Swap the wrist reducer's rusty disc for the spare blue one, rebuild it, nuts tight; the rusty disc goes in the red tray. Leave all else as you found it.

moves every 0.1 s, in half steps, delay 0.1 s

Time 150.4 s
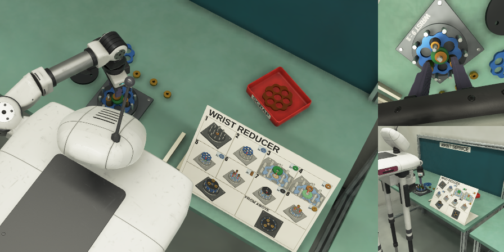C562 R473924506500600499457501590035e405863446

R501494602500544500540
R502502606500542500540
R502504604500542500540
R502510604500544500540
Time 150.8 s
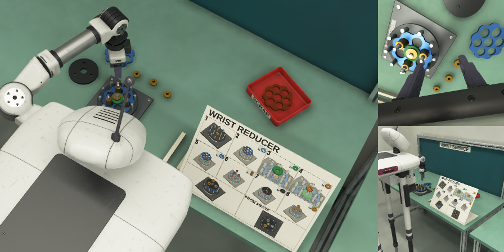C562 R473920526500600499486501599068e411867460

R502524604502548501528
R500540598502550501500
R501562579502552501500
R501578558502552501500
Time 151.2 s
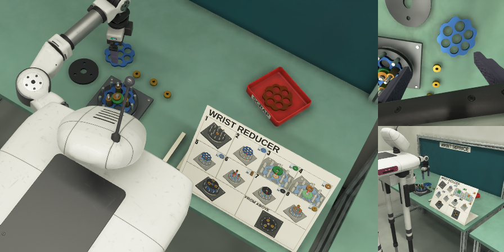C562 R474925548500600498521502598110e421873475

R501576535502542501500
R500562515502530501500
R499536504
R500512500502504501500
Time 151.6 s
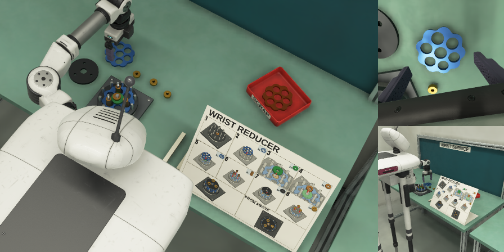C562 R474940556500600498551501586110e425883481

R500502500
hold
hold
hold
R500520500
